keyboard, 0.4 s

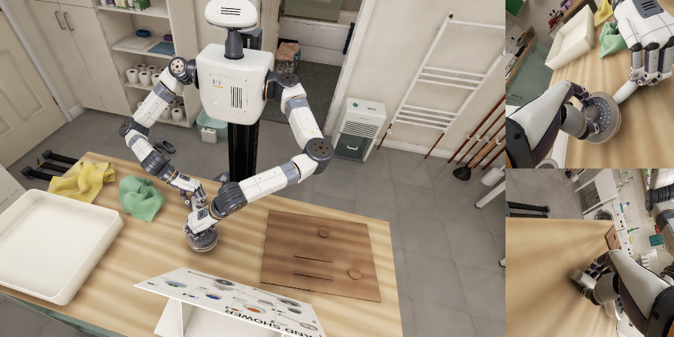R -192 828 585, 15 91 -40, 98 -10 16, 22, tips 16 27 124, 21 63 125, 4 66 125, -13 64 122, -27 61 109. L -141 787 445, -1 100 0, 99 1 12, 39, tips 15 -20 124, 24 -73 126, 6 -74 125, -10 -40 66, -21 -39 60. Base. Camera 845, 3 73 69, 100 -4 0

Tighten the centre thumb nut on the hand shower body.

R> x15 L> a3 f1 s1 q3 x15 thumb 0 -7 0 index 0 8 0 middle 0 5 0
